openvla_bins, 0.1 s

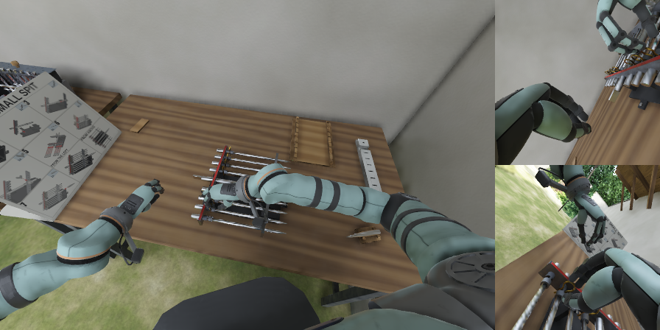R -91 112 555, -33 54 77, -92 -36 -14, 18, tips 12 24 105, 18 55 105, 4 55 105. L -245 78 542, -1 1 100, -45 89 -1, 3, tips 13 -31 105, 18 -47 105, 3 -47 105. Base. Camera 614, 2 -63 -78

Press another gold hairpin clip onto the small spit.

128 128 128 128 127 127 58 128 128 128 128 128 128 128 128 128 128 128 128 128 128 128 10 128 128 128 128 128 128 128 128 128 128 128 128
